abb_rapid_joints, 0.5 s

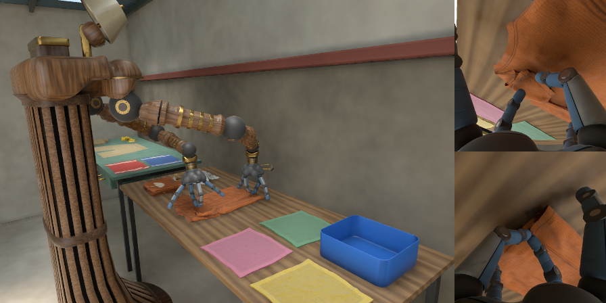R joints 33 76 -107 69 82 -70 -139, 787 -225 29, 0 0 -100, -100 1 0, 0, tips 0 -11 176, 116 0 177, 2 4 171, -125 0 174. L joints 15 63 -105 110 61 -68 -3, 423 -193 56, -7 -31 -95, 20 93 -32, 36, tips 0 28 179, 146 0 157, 0 -28 179, -146 0 158. Torso joints 381. Base. Camera -379 -1419 649, 62 75 -22, 77 -64 -4
T_ROB_R: MoveAbsJ [32.8,76.2,-106.7,69.5,82.3,-69.9,-139.1], vmax, fine, tool0;
T_ROB_R: g_MoveTo 0.0;
T_ROB_R: Set_thumb [0.0,-10.6,176.4];
T_ROB_R: Set_index [115.6,-0.1,176.8];
T_ROB_R: Set_middle [1.7,3.7,171.3];
T_ROB_R: Set_ring [-124.6,0.0,173.8];
T_ROB_L: MoveAbsJ [15.3,63.2,-104.7,110.3,60.7,-68.3,-3.0], vmax, fine, tool0;
T_ROB_L: g_MoveTo 35.8;
T_ROB_L: Set_thumb [0.0,27.6,178.8];
T_ROB_L: Set_index [145.6,0.0,157.2];
T_ROB_L: Set_middle [-0.1,-27.8,179.1];
T_ROB_L: Set_ring [-145.8,0.0,157.7];
Set_torso [381.4];
Set_base [0.0,0.0,0.0];

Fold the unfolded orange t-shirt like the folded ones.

T_ROB_R: Set_thumb [0.0,3.3,166.9];
T_ROB_R: Set_index [115.2,-0.1,177.0];
T_ROB_R: Set_middle [0.2,-10.3,161.5];
T_ROB_R: Set_ring [-129.3,0.0,170.2];
T_ROB_L: MoveAbsJ [15.1,61.3,-106.0,107.9,59.1,-66.5,-4.3], vmax, fine, tool0;
T_ROB_L: g_MoveTo 33.7;
T_ROB_L: Set_thumb [0.0,25.6,178.3];
T_ROB_L: Set_index [145.6,0.0,157.1];
T_ROB_L: Set_middle [-0.1,-24.3,178.1];
T_ROB_L: Set_ring [-145.9,0.0,157.6];
